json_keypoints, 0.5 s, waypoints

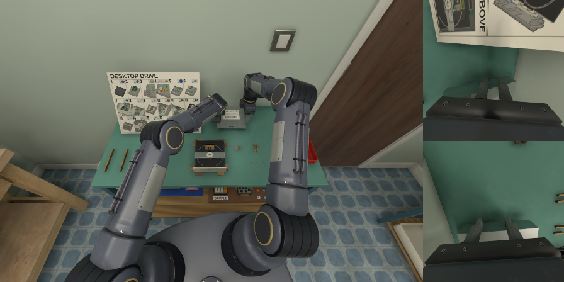R 620 -366 38, -1 -2 -100, -96 27 0, 50. L 666 -206 46, 51 -13 -85, 82 -23 53, 20. Base. Head -15 54. Camera 45 -21 722, 56 -15 -82, -26 -97 0
{"right": {"points": [620.6, -364.6, 158.4, 653.4, -375.8, 38.3, 586.1, -357.1, 38.5]}, "left": {"points": [604.2, -190.7, 148.4, 682.1, -210.8, 57.0, 649.2, -201.4, 35.8]}, "base": [0.0, 0.0, 0.000], "head": [-0.259, 0.950]}

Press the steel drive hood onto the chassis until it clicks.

{"right": {"points": [583.5, -323.3, 192.3, 617.3, -332.3, 72.4, 550.1, -313.5, 72.3]}, "left": {"points": [563.3, -161.9, 182.9, 641.0, -183.2, 91.8, 608.4, -174.2, 70.6]}, "base": [0.0, 0.1, 0.001]}
